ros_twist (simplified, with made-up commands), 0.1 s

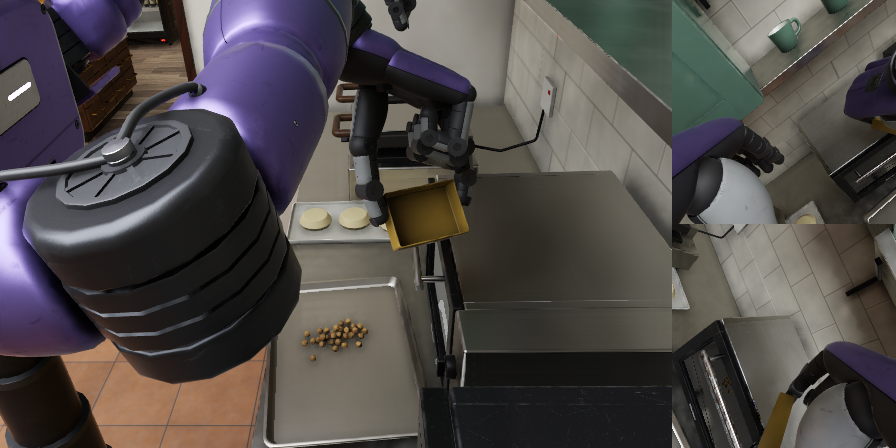R 708 18 350, 11 -33 -94, 92 39 -3, 71, tips 26 15 218, 26 147 219, 11 79 109, -18 75 98, -39 73 89. L 593 300 532, 0 1 -100, -100 0 0, 168, tips 26 19 216, 37 -182 218, 7 -183 219, -22 -184 213, -49 -181 180. Camera 638 -681 774, -6 83 -55, 100 4 -5

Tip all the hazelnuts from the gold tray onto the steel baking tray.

right_twist: {linear: {x: 0.219, y: -0.040, z: -0.001}, angular: {x: -0.95, y: -0.45, z: 0.10}}
right_gripper: {position: 0.056}
right_thumb: {thumb_x: 0.000, thumb_y: 0.000, thumb_z: 0.000}
right_index: {index_x: 0.000, index_y: 0.000, index_z: 0.000}
right_middle: {middle_x: 0.000, middle_y: 0.000, middle_z: 0.000}
right_ring: {ring_x: 0.000, ring_y: 0.000, ring_z: 0.000}
right_little: {little_x: 0.000, little_y: 0.000, little_z: 0.000}
left_twist: {linear: {x: 0.000, y: 0.000, z: 0.000}, angular: {x: 0.00, y: 0.00, z: 0.00}}
left_gripper: {position: 0.168}
left_thumb: {thumb_x: 0.000, thumb_y: 0.000, thumb_z: 0.000}
left_index: {index_x: 0.000, index_y: 0.000, index_z: 0.000}
left_middle: {middle_x: 0.000, middle_y: 0.000, middle_z: 0.000}
left_ring: {ring_x: 0.000, ring_y: 0.000, ring_z: 0.000}
left_little: {little_x: 0.000, little_y: 0.000, little_z: 0.000}
